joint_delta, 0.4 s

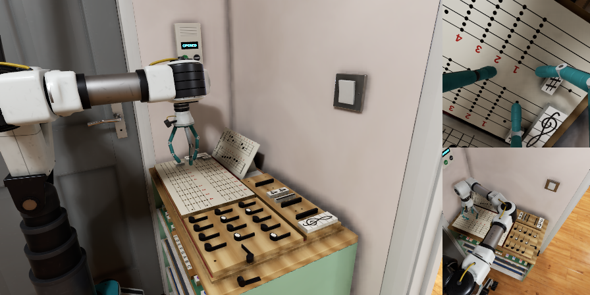R joints 96 4 -99 78 -88 84 162, 497 139 845, 1 -5 -100, -4 100 -5, 61, tips 0 -37 199, 32 18 199, -32 19 199. Torso joints 298. Base. Camera 280 -841 1249, 33 88 -34, 93 -37 -5

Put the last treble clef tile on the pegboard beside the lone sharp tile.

R504641496545493493405501t500500500i501500500m500500500 B500500500
